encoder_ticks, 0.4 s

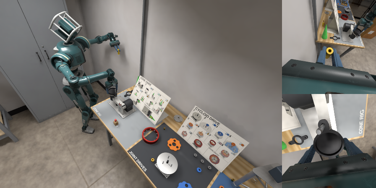R joints 84 46 -84 87 -93 91 82, 518 -255 171, -1 1 -100, -66 -76 0, 91. L joints 39 73 -16 121 -84 63 -6, 462 248 351, 57 -58 -58, -72 -70 0, 19. Torso joints 481. Base. Camera 893 -1258 1088, -7 74 -67, 99 13 5
3006,2567,1088,3034,985,3089,2978,91,2490,2880,1865,3430,1096,2760,1977,19,481,0,0,2048

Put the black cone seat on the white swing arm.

2985,2566,1081,3031,972,3066,2976,81,2491,2880,1865,3429,1096,2760,1977,9,481,0,0,2048
